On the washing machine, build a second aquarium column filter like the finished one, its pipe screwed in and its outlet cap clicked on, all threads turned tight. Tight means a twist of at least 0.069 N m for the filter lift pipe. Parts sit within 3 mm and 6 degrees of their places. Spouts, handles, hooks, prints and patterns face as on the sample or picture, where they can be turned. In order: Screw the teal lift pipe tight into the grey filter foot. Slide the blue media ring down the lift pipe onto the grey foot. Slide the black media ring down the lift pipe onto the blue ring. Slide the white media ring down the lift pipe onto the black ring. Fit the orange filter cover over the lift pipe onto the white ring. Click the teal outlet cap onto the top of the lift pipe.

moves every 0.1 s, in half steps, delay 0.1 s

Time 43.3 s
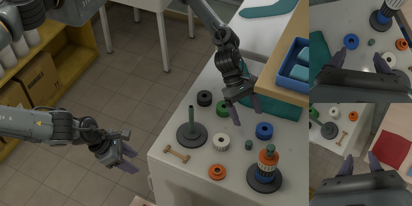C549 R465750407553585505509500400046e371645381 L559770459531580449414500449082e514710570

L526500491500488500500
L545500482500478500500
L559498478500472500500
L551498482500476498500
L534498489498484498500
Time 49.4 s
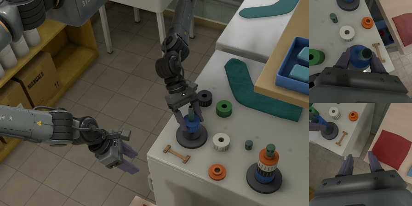C549 R465750407553585505509500400046e371645380 L511770454532579448415500448056e516708568

L500524500
L500510500
L500502500
hold
hold
L500502502500500500522
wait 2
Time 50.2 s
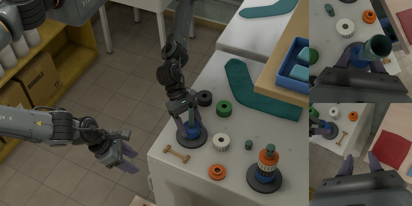C549 R465750407553585505509500400046e371645380 L511777454531579448414500448056e515709567

hold
L500502500
hold
hold
hold
hold
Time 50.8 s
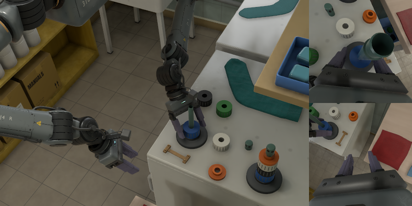C549 R465750407553585505509500400046e371645380 L511777454531580448414500448078e515709567

hold
L494494510500500500503
L487488523
L478478545
L475470567
L495472584502500502503e513476578
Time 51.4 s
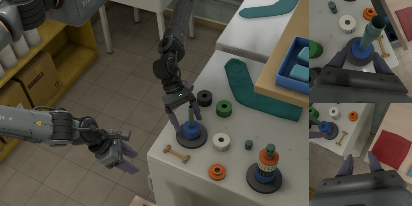C549 R465750407553585505509500400046e371645380 L507773461531579448414500448081e517707571

L524482593e512468592
L546492594504502502500
L558498588
L559500580502502502500
L553502570504502502500
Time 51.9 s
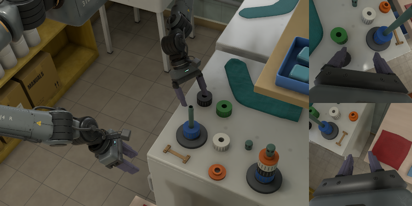C549 R465750407553585505509500400046e371645380 L517770486530581450414500449081e521697594

L538502553
L523502529
L508502512
L502500504500502500500
hold
